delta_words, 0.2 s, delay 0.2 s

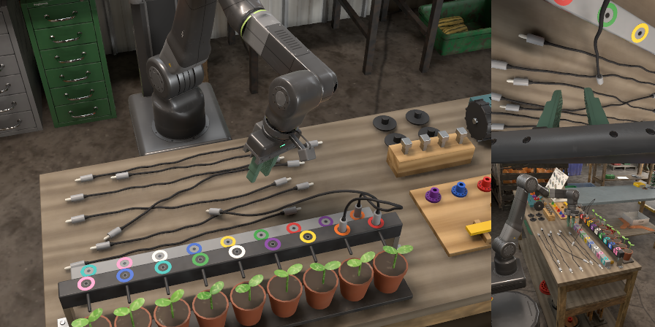R 16 943 988, -29 96 5, -72 -18 -67, 30. Base. Camera 1056, -1 68 73, 100 1 0

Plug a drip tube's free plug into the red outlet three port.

R left 86 down 45 near 18 tipaway 15 ccw 16 tipleft 4 B500500500
